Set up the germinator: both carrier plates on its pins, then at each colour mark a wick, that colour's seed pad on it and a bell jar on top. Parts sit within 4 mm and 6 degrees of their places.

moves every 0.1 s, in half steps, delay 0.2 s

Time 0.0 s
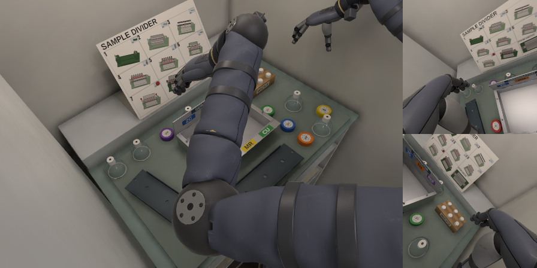C553 R590645449500600500413500550096t515488623i521606624m504606625r487607622l472604602e659620381 L498618366500600500587500450096t515512623i521394624m504394625r487393622l472396602e500584276

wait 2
Li501500500r500511501l500502501
Li502500500m501500500r500542494l502524507
Li502500500m502500500r502563467l506554496
Lr503549448l507560468
Lr502521458l505536455
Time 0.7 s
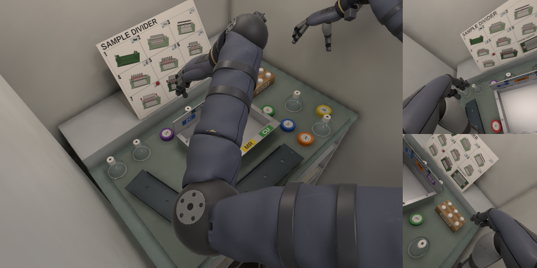C553 R590645449500600500413500550096t515488623i521606624m504606625r487607622l472604602e659620381 L498618366500600500587500450096t515512623i523395624m505394625r487425619l473413608e500584276

Ll501510466
Ll500499485
Lr500500498
Lr500500498l500499497
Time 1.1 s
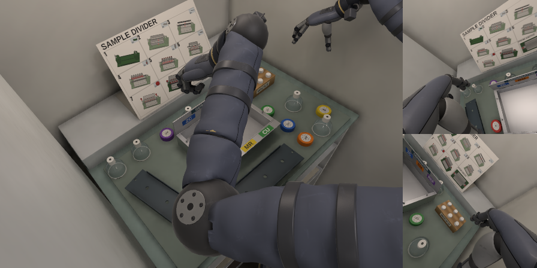C553 R590645449500600500413500550096t515488623i521606624m504606625r487607622l472604602e659620381 L498618366500600500587500450096t515512623i523394624m506394625r490461570l478462562e500584276

Ri501500500r500489501l500498501 Lr500500498
Ri502500500m501500500r500458494l502476507 Lr500500498
Rm502500500r502437467l506446496
Rm502500500r503451448l507440468 Lr500499499l501500500
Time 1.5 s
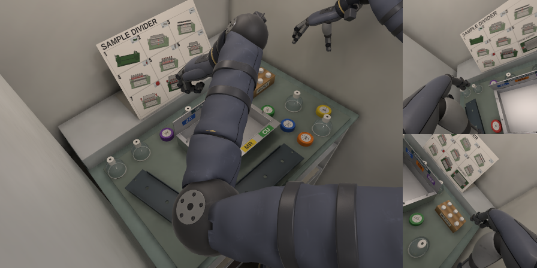C553 R590645449500600500413500550096t515488623i522605624m504606625r487598623l472602604e659620381 L498618366500600500587500450096t515512623i523394624m506394625r490461568l478461560e500584276

Ri501500500r502479458l505464455 Lr500499499
Rl501490466
Rl500501485
Rr500500498 Lt500499500i500502500m500501500
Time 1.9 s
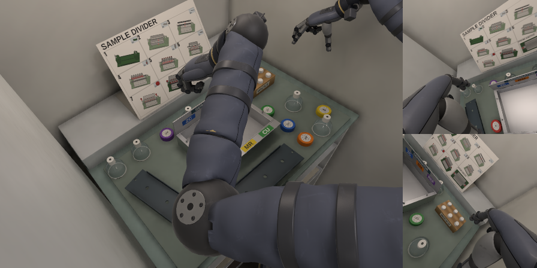C553 R590645449500600500413500550096t515488623i523605624m506606625r490539572l479538569e659620381 L498618366500600500587500450096t515512623i523394624m506394625r490460567l479461560e500584276

Rr500500498l500501497 L509504495t500491501i500512501m500509500
Rr500500498 L523512491502504502500t500488501i500515501m500512500
Rr500500498 L543524482501506504500t500486501i501513500m500512500
L563534473503508505500t500489500i501512500m500512500
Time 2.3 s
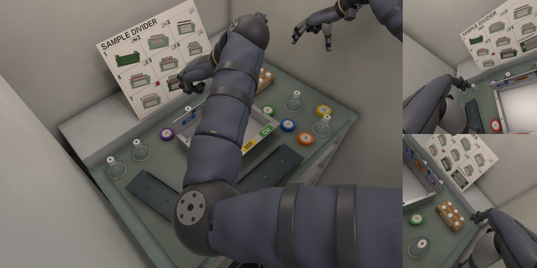C553 R590645449500600500413500550096t515488623i524605624m506606625r490539569l478539560e659620381 L499618366500600500587500450090t515507624i523403625m506400625r490460566l479461560e501585276

Rr500501499l501500500 L578542467503510505500t500488500i500512500m500512500
Rr500501499 L584546464503512507500t500487500i500512500m501512500e515534478
L586548464503512507500t500488500i500512500m501512500e517532480
L588548464505512505500t500490500i500512500m500512500e523536483
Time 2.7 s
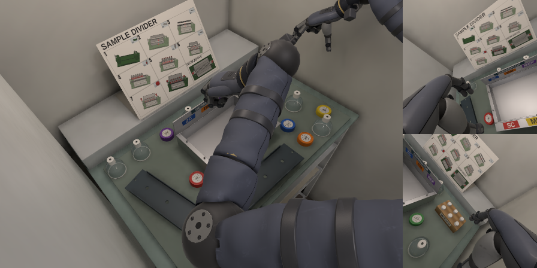C553 R590645449500600500413500550096t515488623i524605624m506606625r490540567l479539560e659620381 L515627359495600503582506443054t515488624i524422625m506417625r490460566l479461560e504593270

L588548464505512505500t500491500i500510500m500512500e525538483
L586550464503512507500t500490500i500505500m500510500e528538488
L586548464503512507500t500495500i500503500m500505500e530538490
L588548462505512505500t500496500m500503500e532538490
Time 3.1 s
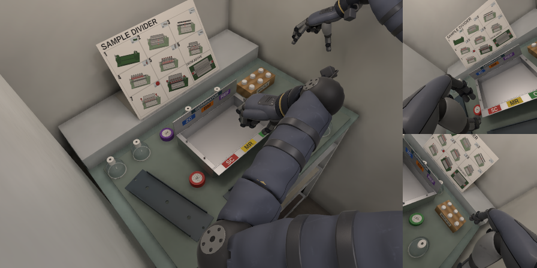C553 R590645449500600500413500550096t515488623i524605624m506606625r490540567l479539560e659620381 L532636352492599507577511437030t515478625i524434625m506431625r490460566l479461560e507599267

L586546464505512505500t500498499i500502499m500502499e533538493
L580544467503512505500t501490497i499505498m500506498r500500498l500500498e535534495
L565536473503508505500t500497500i500502500m500502500r500500499l500501500e529528496
L545526480504506503500t500493499i499503500m500503499r500500498l500500499e521520497
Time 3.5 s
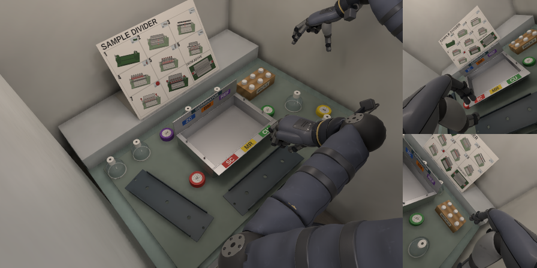C553 R590645449500600500413500550096t515488623i524605624m506606625r490540567l479539560e659620381 L550647344488599512571517431020t515472624i524437625m506436625r490460566l479461559e514607265

L526516490t501490497i499504499m499504498r500500497l500500497
L511506495500502500500t499504501i500497501m500497501r500500501l500500501
hold
Lt499508502r500500502l500500502
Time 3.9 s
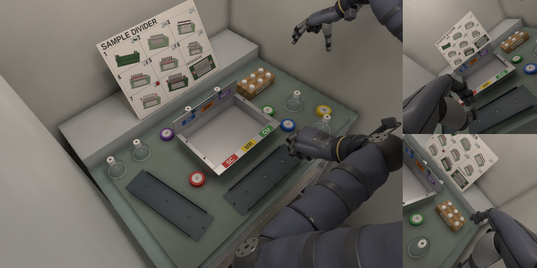C553 R590645449500600500413500550096t515488623i524605624m506606625r490540567l479539560e659620381 L559651341487598514568519429005t516461622i523441624m506441623r490460563l479461557e519612265

hold
B496500505
B487500519
R500498498 L500500498 B475499537
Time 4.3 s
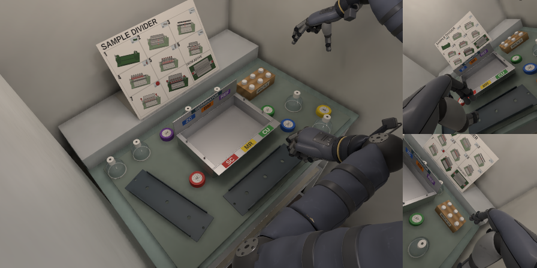C553 R589645449500600500413500550096t515488623i524605624m506606625r490540567l479539560e659620381 L559652341487598514568519429019t515470624i523436626m506436625r490460566l478461559e520612264

B464498552
R505494491 B457498561
B454497564
L502498498 B456497563
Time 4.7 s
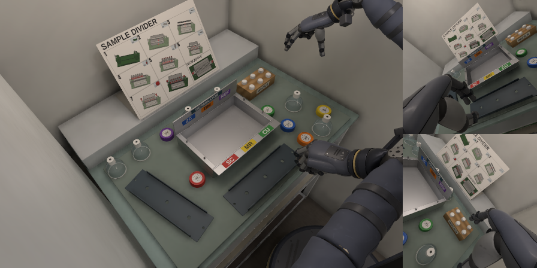C553 R581645440500600500408500539096t515488623i524605624m506606625r490540567l479539560e659620381 L564652329486598512576519437019t515470624i523436626m506435625r490460566l478461559e531612251

B461498554
B471499539
L495502505 B482499524
R495502503 B496500507
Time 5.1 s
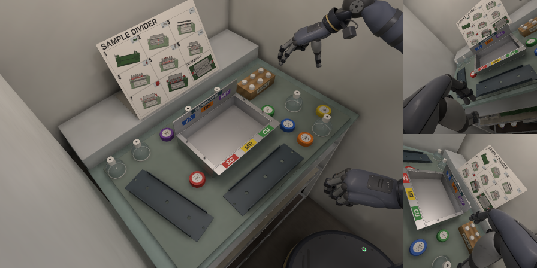C553 R574644423500600500403500522096t515488623i524605624m506606625r490540567l479539560e660620379 L577651310483598510585520452019t515470624i523436626m506436625r490460566l478461559e558612228

R495502503 L495502503 B512500492
R495504503 B528499480
B541499471
R491504505 B551498466
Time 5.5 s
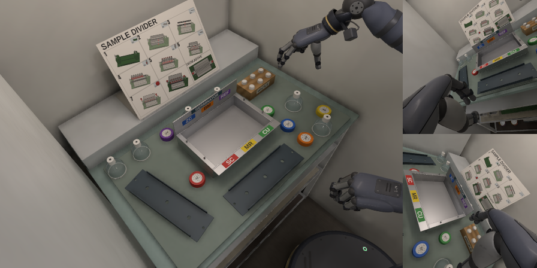C553 R573644424500600500403500523096t515488623i524605624m506606625r490540567l479539560e658620379 L575651311483598510585520452019t515470624i523436626m506436625r490460566l478461559e558612227

L493502503 B556498462
R500502502 B557498461
B553498464
B544499470
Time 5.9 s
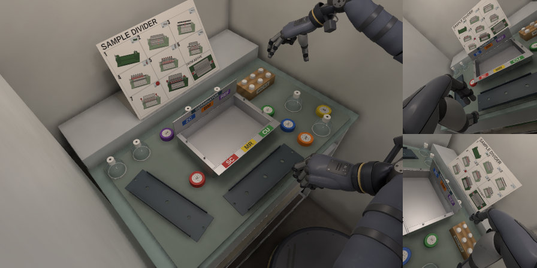C553 R566645436500600500405500532096t515488623i524605624m506606625r490540567l479539560e649620382 L557652324484598511580519443019t515470624i523436626m506436625r490460566l478461559e537612239

R504498499 B531499479
R505496497 B516500489
hold
R507494493
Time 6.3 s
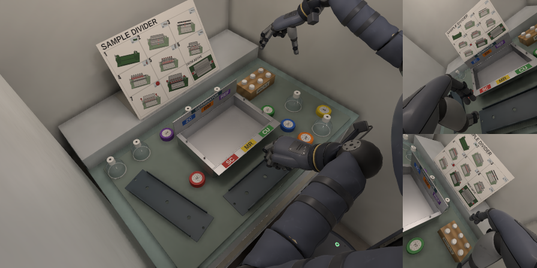C553 R561645447501600500408501540096t515488623i524605624m506606625r490540567l479539560e640620386 L543652336486598512575519437019t515470624i523436626m506435625r490460566l478461559e515612254

hold
hold
hold
hold
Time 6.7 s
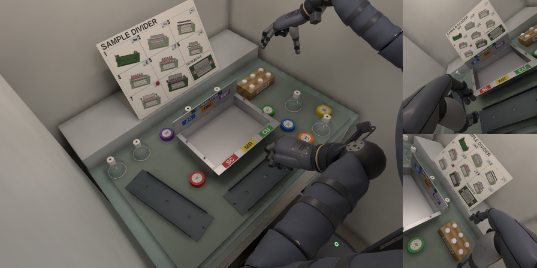C553 R563644446500600500408500540096t515488623i524605624m506606625r490540567l479539560e639620387 L545651335485598513575520437019t515470624i523436626m506435625r490460566l478461559e514612255

hold
hold
hold
hold
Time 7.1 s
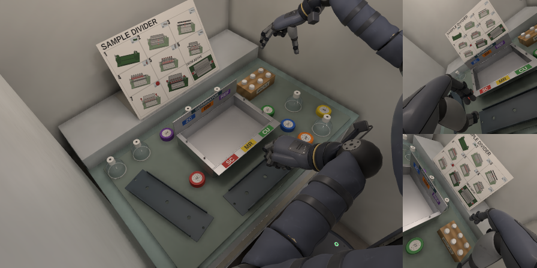C553 R562645446500600500408500540096t515488623i524605624m506606625r490540567l479539560e639620387 L544652335485598513575519437019t515470624i523436626m506435625r490460566l478461559e514612255

R498506502 L498504502
R498516500e500516500 L498516502e500516500
R500530498e500532500 L500532498e500532500
R502542498e500542500 L502544498e500542498
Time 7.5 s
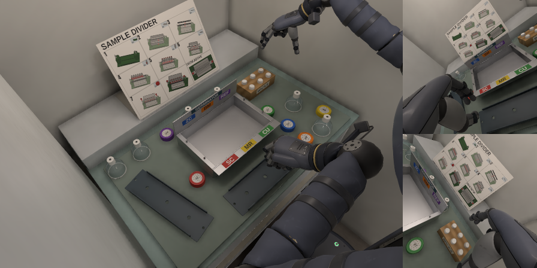C553 R562646446500600500408500540096t515488623i524605624m506606625r490540567l479539560e639621386 L544653335485598513575519437019t515470624i523436626m506435625r490460566l478461559e514613255

R500552500e501542496 L500552500e502544498
R500548500e500542498 L500548500e502542498
R500540500e500540500 L500540500e500540500
R500538500e500540502 L500536500e500540500
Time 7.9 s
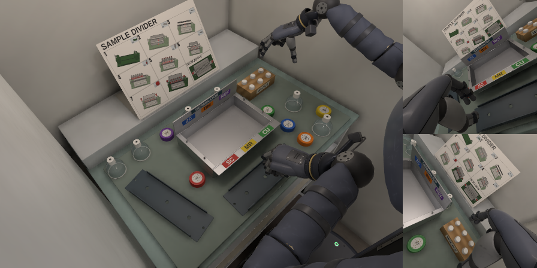C553 R562656446500600500408500540096t515488623i524605624m506606625r490540567l479539560e639628386 L544662335485598512575519437019t515470624i523436626m506435625r490460566l478461559e514620254

R500540500e500542500 L500540500e500542500
R500540500e500542500 L500542498e500542500
R500540500e500542500 L500542500e500542500
R500540500e500542500 L500540500e500540500
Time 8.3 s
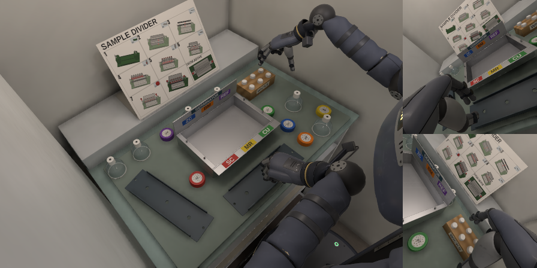C553 R562664446500600500408500540096t515488623i524605624m506606625r490540567l479539560e639637386 L544671335485598513575519437019t515470624i523436626m506435625r490460566l478461559e514629254

R500534500e500540502 L500534500e498540502
R500524500e499534506 L500522500e495534503
L500510500
hold
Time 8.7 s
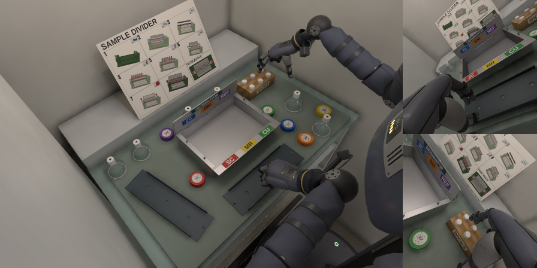C553 R562673446500600500408500540096t515488623i524605624m506606625r490540567l479539560e639648386 L544680335485598513575519437019t515470624i523436626m506435625r490460566l478461559e514640255

hold
hold
hold
R490494488500496500500t500505501i500492501m500495500 L503510505502502502500
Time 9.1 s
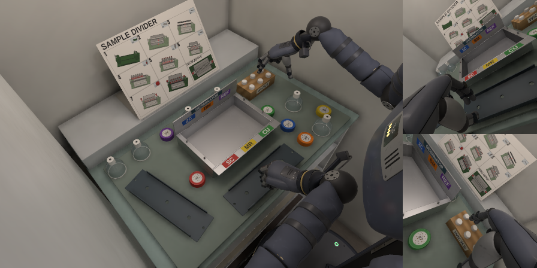C553 R562673446500600500408500540096t515488623i524605624m506606625r490540567l479539560e639648387 L544680335485598513575519437019t515470624i523436626m506435625r490460566l478461559e514640255

R478486473500490500500t500512501i500485501m500488500 L510520512502506502500
R458484454500482500500t500512501i500487500m500488500 L517534519503510505500
R443488435500476502500t500513500i500489500m500488500 L523544526505512507500
R434494424500472502500t500512500i500488500m500488500 L524550528507514507500e514510518
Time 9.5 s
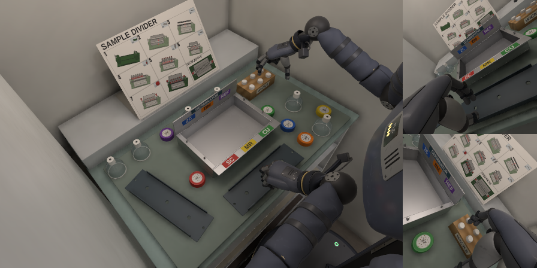C553 R559671442500600500406500535084t515497624i524593626m506598625r490540567l479539560e639648387 L546683337484598514573521435019t515470624i523436626m506435625r490460566l478461559e514641255

R431496419500470502500t500512500i500488500m500488500 L524548528507514505500e512508518
R429498419500470502500t500512500i500488500m500488500 L517538521505512505500e510506514
R427500419500470502500t500511500i500488500m500488500 L512526514504508503500
R427502417500470502500t500510500i500488500m500488500e452512497 L505512507
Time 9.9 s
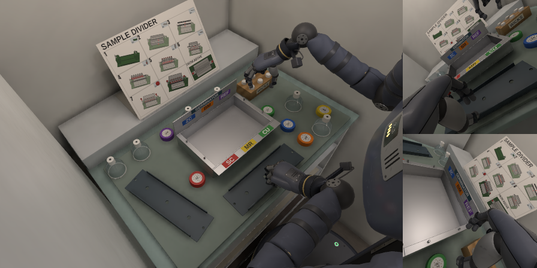C553 R542670424499600500401499512050t515513624i524577625m506581625r490540567l479539560e631650388 L551694344481596521564528429019t515470624i523436626m506435625r490460566l478461559e518643260

R429504417500470502500t500509500i500495500m500488500e448512495
R429506417500470502500t500509500i500496500m500495500e446510496
R429506419500470502500t500503500m500496500e442510496
R429506419497470504500t500504500 L500500500
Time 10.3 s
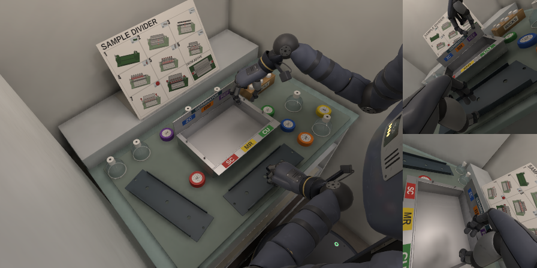C553 R528670408498600500400498492028t515524624i524567626m506567626r490540567l479539560e623652388 L552695345481596522563529428019t515470624i523436626m506435625r490460566l478461559e519644260

R429508419497470504500t500505499i500497499m500496499r500500499
R429510419500470502500t500502500i500499500m500499500
R429512419500470502500
R429514419498472502500e430500478
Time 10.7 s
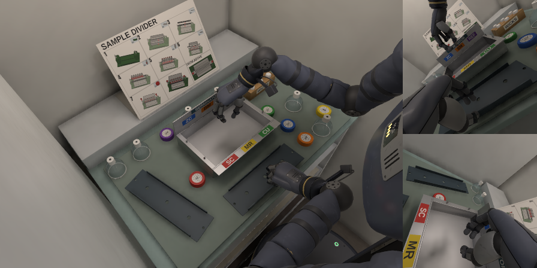C553 R513672390497600499405497469019t515530624i524564625m506564625r490540566l479539560e610653387 L552695345481596522563529428019t515470624i523436626m506435625r490460566l478461559e519644260

R429516419498472502500e429496474
R429516419500470502500e428490477
R429518419499470504500e431480502
R431522419497470504500e432468522
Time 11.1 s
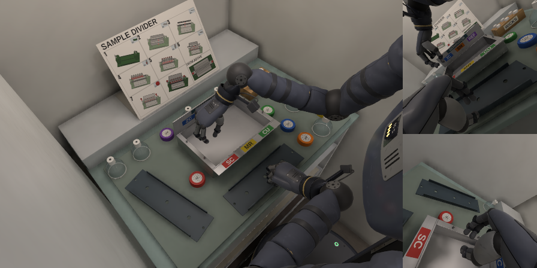C553 R497675373497600498414496449020t515529624i524564626m506564625r490540566l479539559e594653383 L552695345481596522563529428019t515470624i523436626m506435625r490460566l478461559e519644260

R432528423498472502500e428460524
R434532426498472502500e422456511
R436538428498474502500e422462483
R441548433498476502500
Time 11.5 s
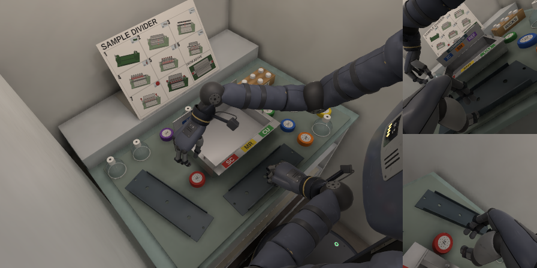C553 R480682353496600496430495429020t515529624i524564626m506564625r490540566l479539559e574644386 L552695345481596522563529428019t515470624i523436626m506435625r490460566l478461559e519644260

R450554440498480502500
R469550463500488502500
R486540484500494502500
R497524495
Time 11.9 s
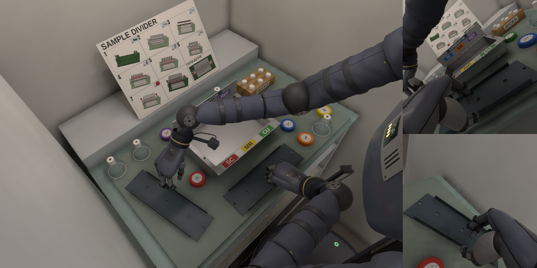C553 R470691341497600495441494420020t515529624i524564626m506564625r490540566l479539559e562639378 L551695344481596522563529428019t515470624i523436626m506435625r490460566l478461559e519644260

hold
R500500500
hold
R500502500t500504500i500495500m500495500
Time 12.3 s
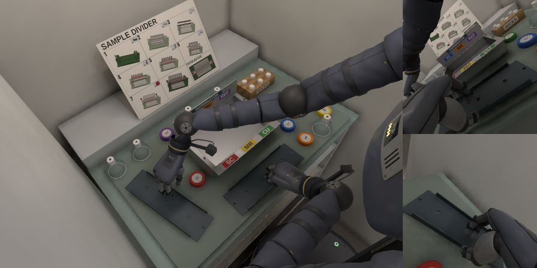C553 R469695341496600494442493419020t515529624i524564626m506564625r490540566l479539559e559638374 L552695345481596522563529428019t515470624i523436626m506435625r490460566l478461559e519644260

R500514500t500505500
R500524502t500505500i500494500m500494500
R502528500t500505500i500494500m500494500
R500524500t500505500i500494500m500494500
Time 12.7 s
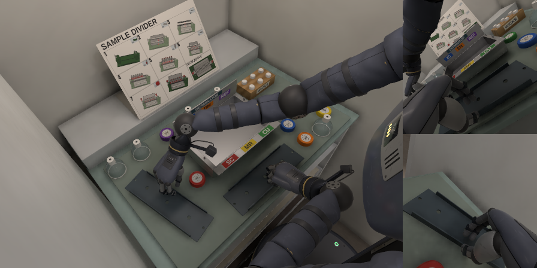C553 R469698341496600494442493419011t515533625i524559626m506559626r490540566l479539559e559638374 L552695345481596522563529428019t515470624i523436626m506435625r490460566l478461559e519644260

R500518500t500505500i500494500m500494500
R500510500t500505500i500495500m500495500
Rt500502499i499498499m500499499
Rt501515494i498492496m500493496r500500499l500500499
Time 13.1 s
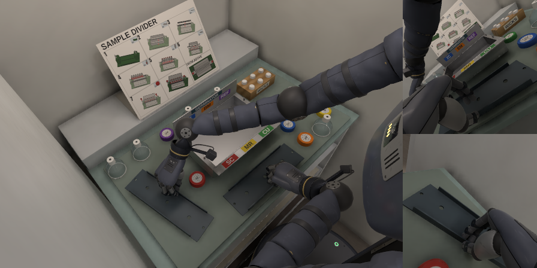C553 R468702341496600494442493419001t515538625i524553626m506553626r490540566l479539559e558638372 L552695344481596522563529428019t515470624i523436626m506435625r490460566l478461559e519644260

Rt503528486i496486493m499487492r500500497l500500497
Rt505537480i496483491m498484490
Rr500500497l501500497
Rt506537480i496482491m497484491r500500497
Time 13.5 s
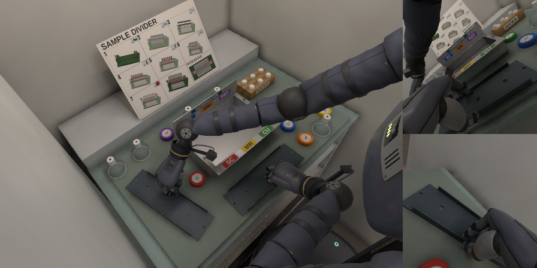C553 R468702341496600494442493419000t515538624i523550626m507551625r490540564l479539557e558638372 L552695345481596522563529428019t515470624i523436626m506435625r490460566l478461559e519644260

Rm497483490l501501498
Rr500500497l500500498
R500496500
R500490500r500501497l500500498
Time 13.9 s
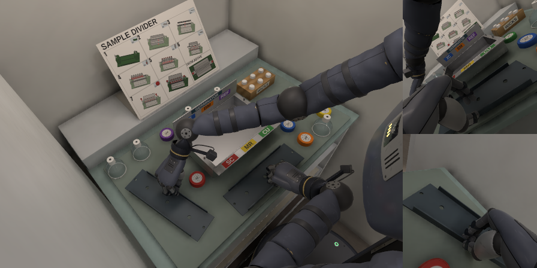C553 R469702341496600494442493419000t515540624i524551626m507551625r490540561l479540555e558638372 L552695345481596522563529428019t515470624i523436626m506435625r490460566l478461559e519644260

R500480500
R502470500
R508466501500502500500r500501499l500501499
R514468500498506502500
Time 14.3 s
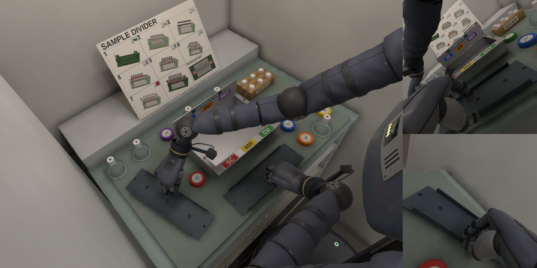C553 R469698341496600495442493419000t515540624i524551626m507552625r490540558l479540552e559638374 L551695345481596522563529428019t515470624i523436626m506435625r490460566l478461559e519644260

R514474500498506502500
R508482501498504500500t506535481m497481488r499501499l500501499
R502490500500502500500
R500496500
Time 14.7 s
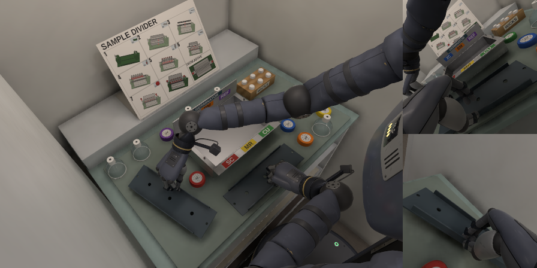C553 R471693341495600494439492421000t515541624i525551626m507552626r490541557l478541552e563640376 L552695345481596522563529428019t515470624i523436626m506435625r490460566l478461559e519644260

Rm497481488r500501499
hold
Rl502498502 L502500500
Rr500501500
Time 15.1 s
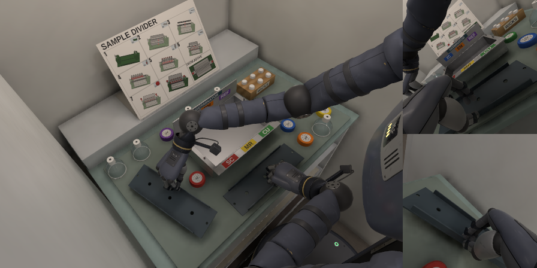C553 R471693341495600494439493421000t515540624i525551626m507552626r490542556l478542551e563641377 L551695345481596522563529428019t515470624i523436626m506435625r490460566l478461559e519644260

Rl501498503
Rl501498502
hold
Ri494481490
hold
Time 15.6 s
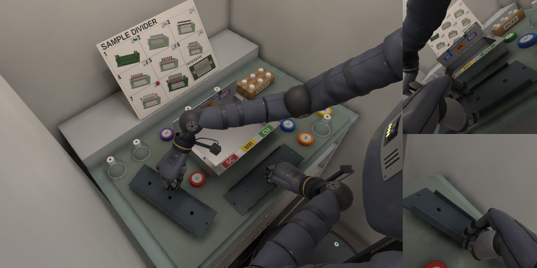C553 R471693341495600494439493421000t515540624i525551626m507552626r490543556l479539554e563641377 L552695345481596522563529428019t515470624i523436626m506435625r490460566l478461559e519644260

hold
hold
hold
R504482501498504500500
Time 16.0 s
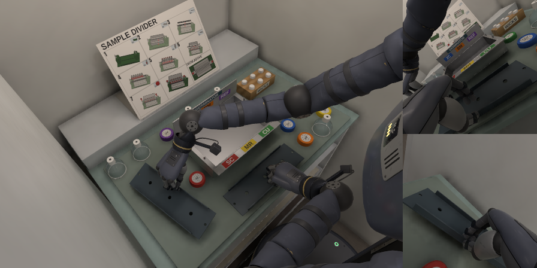C553 R471693341495600494439493421000t515541624i523552626m507552626r490543556l479538554e563641377 L552695345481596522563529428019t515470624i523436626m506435625r490460566l478461559e519644260

R512466500498508502500
R524456501497518504500
R536456503497528504500
R542460506497534506500e560524535
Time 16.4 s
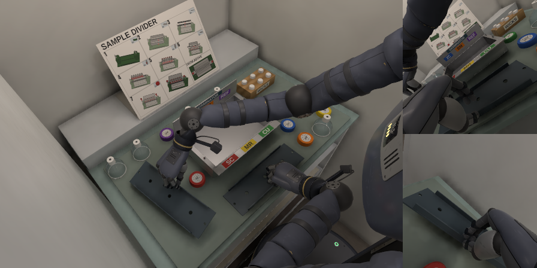C553 R472689341495600494436492423000t515541624i523552626m507552626r490543556l479538554e565641378 L552695345481596522563529428019t515470624i523436626m506435625r490460566l478461559e519644260

R546468507497536506500e562520535
R546474507495536505500
R544478506495536505500
R543480508497536506500
